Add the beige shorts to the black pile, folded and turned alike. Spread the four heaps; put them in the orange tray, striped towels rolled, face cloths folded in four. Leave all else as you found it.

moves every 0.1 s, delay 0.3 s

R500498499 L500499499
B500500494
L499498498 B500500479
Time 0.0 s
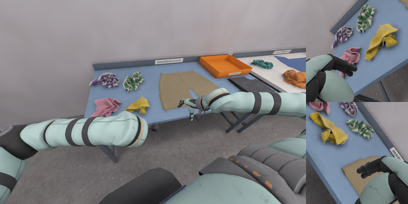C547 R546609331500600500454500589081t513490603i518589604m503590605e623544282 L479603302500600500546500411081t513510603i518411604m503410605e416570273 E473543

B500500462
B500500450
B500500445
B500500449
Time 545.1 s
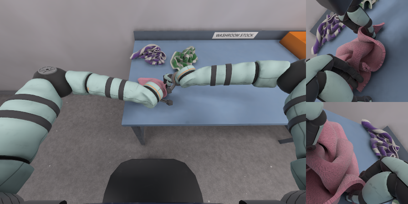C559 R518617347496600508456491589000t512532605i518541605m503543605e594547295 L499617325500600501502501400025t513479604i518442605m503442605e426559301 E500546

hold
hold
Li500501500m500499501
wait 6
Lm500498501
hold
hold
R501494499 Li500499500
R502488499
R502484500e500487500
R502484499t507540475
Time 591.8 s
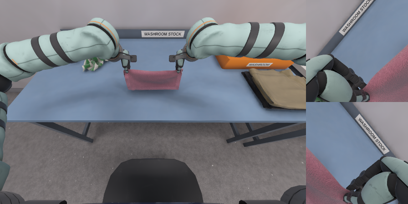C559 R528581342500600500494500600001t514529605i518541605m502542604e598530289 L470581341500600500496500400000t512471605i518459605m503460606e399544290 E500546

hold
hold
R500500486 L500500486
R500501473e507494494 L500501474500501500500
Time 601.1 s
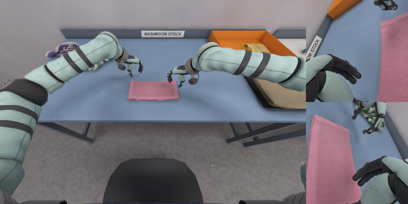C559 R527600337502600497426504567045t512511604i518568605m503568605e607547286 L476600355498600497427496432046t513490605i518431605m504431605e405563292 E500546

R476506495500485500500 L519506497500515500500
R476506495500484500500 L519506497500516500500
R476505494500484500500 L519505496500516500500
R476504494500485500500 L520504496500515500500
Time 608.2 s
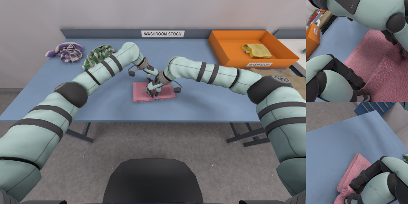C559 R500613328501600500400501499005t511526605i518543606m505544605e586563296 L499613352500600500400500499004t514473605i518456606m505457605e430572298 E500546

R500480499 L499481499
R501480499 L500480499
R507480498 L507479498
R513480497 L514479497
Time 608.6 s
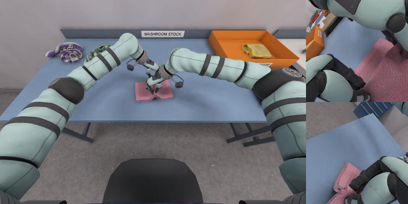C559 R500605328501600500400501499005t511526605i518543606m505544605e587557297 L499605352500600500400500499004t514473605i518456606m505457605e429568299 E500546

R516479497 L517480496
R516479498 L516479497
R516480497 L515479497
R516479497 L515480497
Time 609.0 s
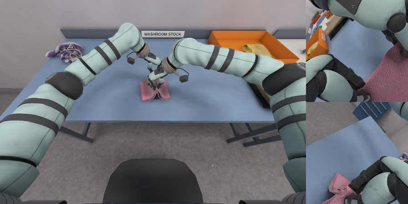C559 R503596328501600500400501499005t511526605i518543606m505544605e590552296 L502596352500600500400500499004t514473605i518456606m505457605e431563300 E500546

R516479498 L516479497
R514481498 L515480497
R508488498 L508488498
R502495498 L502496498
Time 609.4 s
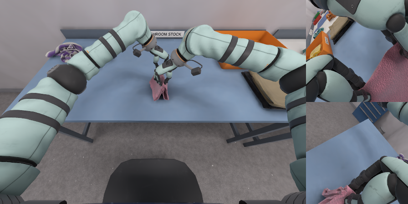C559 R510587327500600501400500499005t511526605i518543606m505544605e596547293 L509588351500600500400500499004t514473605i518456606m505457605e436558302 E500546

hold
hold
hold
R500499499
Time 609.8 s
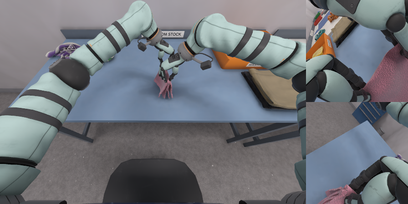C559 R514582327500600500400500499005t511526605i518543606m505544605e599544291 L514583351500600500400500499004t514473605i518456606m505457605e440554303 E500546

L499498498
hold
hold
hold
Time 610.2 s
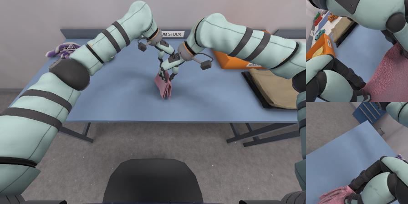C559 R514583327500600500400500499005t511526604i518542606m505544605e599544291 L514583350500600500400500499004t514473605i518456606m505457605e440554303 E500546

hold
hold
hold
hold
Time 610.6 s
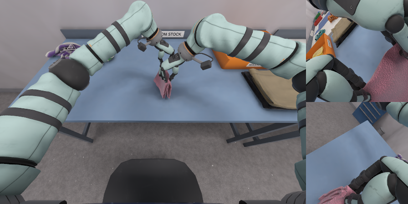C559 R514583327501600500400501499005t511526604i518542606m505544605e599544291 L514583350500600500400500499004t514473605i518456606m505457605e440554303 E500546

hold
hold
hold
hold
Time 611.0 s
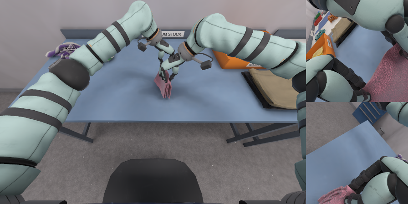C559 R514583327501600500400501499005t511526604i518542606m505544605e599544291 L514583350500600500400500499004t514473605i518456606m505457605e440554303 E500546

hold
hold
hold
B499500500
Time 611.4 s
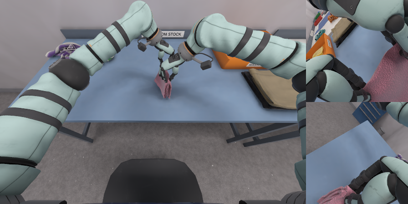C559 R514583327501600500400501499005t511526604i518542606m505544605e599544291 L514583350500600500400500499004t514473605i518456606m505457605e440554303 E500546

B491498500
B477496501
B463494502
B453492502
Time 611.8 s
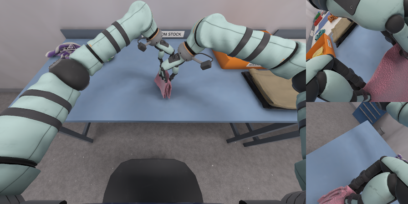C559 R514583327501600500400501499005t511526604i518542606m505544605e599544291 L514583350500600500400500499004t514473605i518456606m505457605e440554302 E500546

B449491502
B452492502
B461493502
B475496501
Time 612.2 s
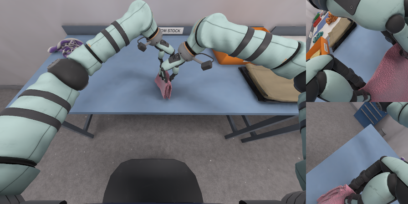C559 R514582326501600500400501499005t511526604i518542606m505544605e599544290 L514582349500600500400500499004t514473605i518456606m505457605e439554301 E500546

B490498500
L497501504
hold
hold
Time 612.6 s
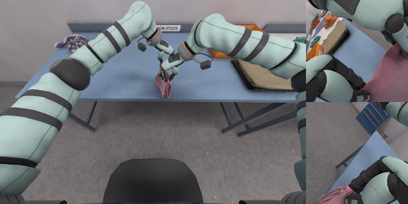C558 R514582328500600501400500499005t511526604i518542606m505544605e598545294 L513582352500600501400500499004t514473605i518456606m505457605e440555305 E500546

hold
hold
hold
hold
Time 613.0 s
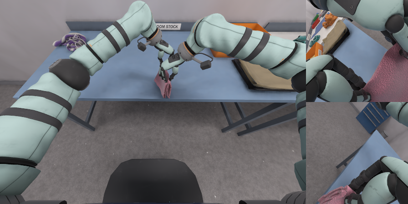C559 R514583327501600500400501499005t511526604i518542606m505544605e599544290 L513583350500600500400500499004t514473605i518456606m505457605e440554302 E500546

hold
hold
hold
R494504498 L495504498
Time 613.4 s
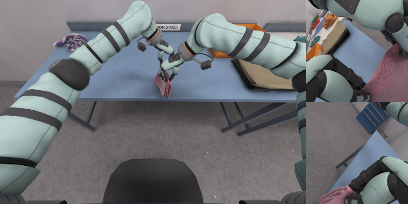C559 R514583327500600500400501499005t511526604i518542606m505544605e599544291 L513583351500600500400500499004t514473605i518456606m505457605e440554303 E500546

R489511499 L491511499
R488513500500501500500 L489514500
R487512500 L488513500500501499500
R484510499501500498500 L485510499500501497500
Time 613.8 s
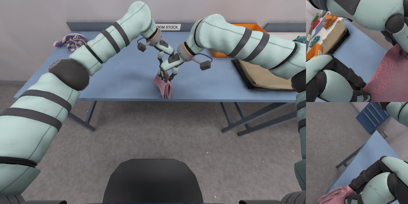C559 R513584327501600500400501499005t511526604i518542606m505544605e598545292 L513584350500600500400500499004t514473605i518456606m505457605e439555303 E500546

R481508498501500496500 L481508498500500496500
R479507499500500495500 L478507498500500495500
R479507499500500494500 L478507499500500494500
R479505499500500494500m500486492 L479505499500500494500
